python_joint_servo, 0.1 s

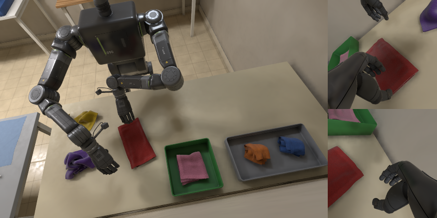R joints 73 28 -77 74 65 -53 14, 611 -97 110, 0 0 -100, 84 54 0, 47, tips 15 16 124, 21 78 125, 4 78 125, -12 78 121, -27 80 109. L joints 77 10 -103 117 34 -101 114, 363 -31 88, 5 1 -100, -99 -9 -5, 45, tips 15 -17 124, 21 -77 126, 4 -77 125, -12 -78 122, -28 -80 109. Torso joints 325. Base. Camera 824 210 910, -50 -2 -87, 14 99 -10
right.servo_j([1.268, 0.496, -1.345, 1.295, 1.136, -0.925, 0.241])
right.gripper.move(0.047)
right.move_thumb(0.015, 0.016, 0.124)
right.move_index(0.021, 0.078, 0.125)
right.move_middle(0.004, 0.078, 0.125)
right.move_ring(-0.012, 0.078, 0.121)
right.move_little(-0.027, 0.080, 0.109)
left.servo_j([1.337, 0.177, -1.791, 2.046, 0.593, -1.760, 1.985])
left.gripper.move(0.045)
left.move_thumb(0.015, -0.017, 0.124)
left.move_index(0.021, -0.077, 0.126)
left.move_middle(0.004, -0.077, 0.125)
left.move_ring(-0.012, -0.078, 0.122)
left.move_little(-0.028, -0.080, 0.109)
torso.move(0.325)
base.move(0.000, 0.000, 0.000)

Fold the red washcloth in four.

right.servo_j([1.276, 0.514, -1.344, 1.321, 1.084, -0.953, 0.341])
right.move_thumb(0.015, 0.015, 0.125)
right.move_little(-0.027, 0.081, 0.109)
left.gripper.move(0.046)
left.move_thumb(0.015, -0.016, 0.124)
left.move_ring(-0.012, -0.077, 0.122)
